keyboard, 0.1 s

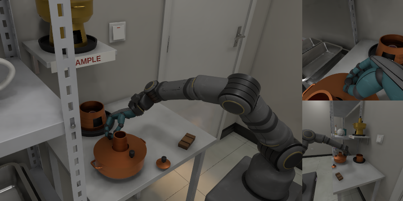R -103 529 678, -28 64 -71, -81 23 54, 11, tips 12 27 104, 17 50 105, 3 52 105. Base. Camera 1427, 4 49 87, 100 -7 0

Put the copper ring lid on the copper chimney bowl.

> x11 thumb -2 -10 4 index 0 5 2 middle 0 3 1
